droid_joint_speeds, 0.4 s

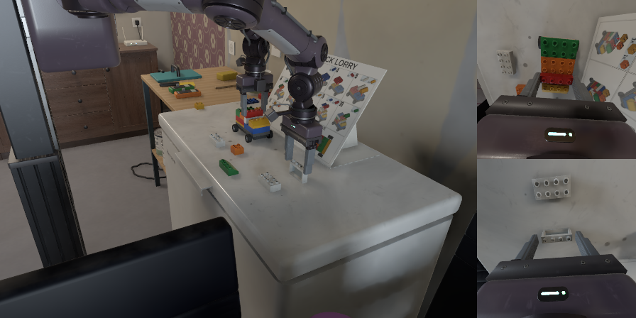R joints 90 53 -117 83 -64 3 121, 507 -350 49, 0 0 -100, 1 100 0, 75. L joints 91 -7 -114 56 -70 14 65, 539 -48 90, -1 0 -100, 100 -1 -1, 62. Torso joints 811. Base. Camera 6 -997 475, 40 79 -46, 89 -45 0

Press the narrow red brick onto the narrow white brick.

[-0.08, -0.06, -0.01, -0.07, 0.05, -0.02, 0.00, 0.53, 0.00, 0.00, 0.00, 0.00, 0.00, 0.00, 0.00, 0.32, 0.001, 0.000, 0.000, 0.000]
